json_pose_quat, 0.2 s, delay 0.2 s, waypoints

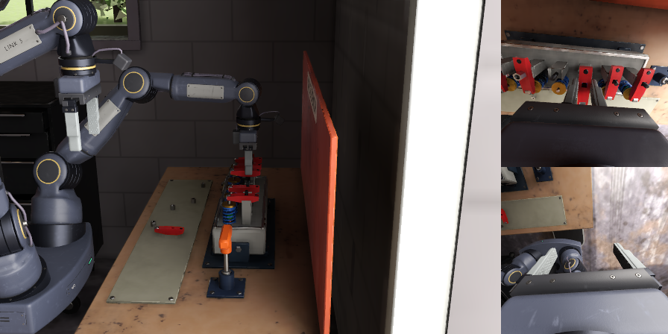R 309 -275 437, 0 0 -100, 0 -100 0, 110. L 604 238 199, 0 0 -100, -1 -100 0, 22. Base. Camera 672 -1368 738, -4 95 -32, 100 4 -1
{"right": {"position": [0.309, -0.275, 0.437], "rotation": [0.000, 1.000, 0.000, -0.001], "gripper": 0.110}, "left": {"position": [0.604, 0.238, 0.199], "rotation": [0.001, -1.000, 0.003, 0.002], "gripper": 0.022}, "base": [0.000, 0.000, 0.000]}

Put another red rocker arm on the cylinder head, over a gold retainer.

{"right": {"position": [0.309, -0.276, 0.437]}, "left": {"position": [0.603, 0.238, 0.188], "gripper": 0.000}}
